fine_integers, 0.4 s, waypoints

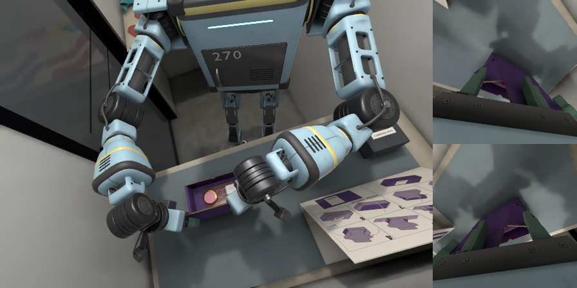R 602 -159 195, 1 20 -98, -5 -98 -20, 71. L 538 20 194, 12 -14 -98, 65 -74 19, 71. Base. Camera 602 56 798, -37 -21 -91, -9 98 -19
60218,-15867,19497,-29429,735,-26,7112,53797,1991,19418,27744,10423,879,7066,0,0,0

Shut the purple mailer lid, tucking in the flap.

59484,-15791,19421,-29066,3503,-325,6119,53353,1387,19378,26649,12897,1127,6074,13,33,1
